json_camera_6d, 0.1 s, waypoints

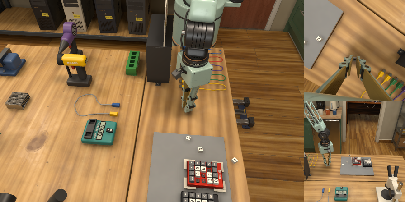R 148 17 1002, 0 67 74, -35 -70 63, 15. Base. Camera 790, 0 -67 -75
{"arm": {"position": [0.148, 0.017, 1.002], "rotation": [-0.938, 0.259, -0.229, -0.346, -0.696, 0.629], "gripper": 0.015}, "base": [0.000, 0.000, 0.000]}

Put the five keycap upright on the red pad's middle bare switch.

{"arm": {"position": [0.149, 0.014, 0.991], "rotation": [-0.941, 0.253, -0.224, -0.337, -0.698, 0.631], "gripper": 0.012}, "base": [0.000, 0.000, 0.000]}
